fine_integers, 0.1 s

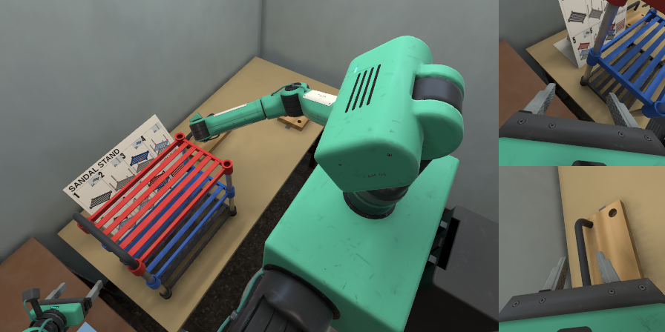R 760 -330 135, 51 -57 -64, -79 -1 -62, 50. L 573 406 233, 46 -60 -65, -78 -62 1, 90. Base. Camera 83 291 1074, 33 -47 -82, -82 -57 0
75956,-32986,13493,-17676,21853,-13102,4958,57290,40583,23255,23058,-11082,10488,8955,0,0,0

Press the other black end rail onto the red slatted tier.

76317,-33205,13121,-17691,21839,-13095,4958,57325,40589,23230,23062,-11084,10485,8955,-2,4,-3
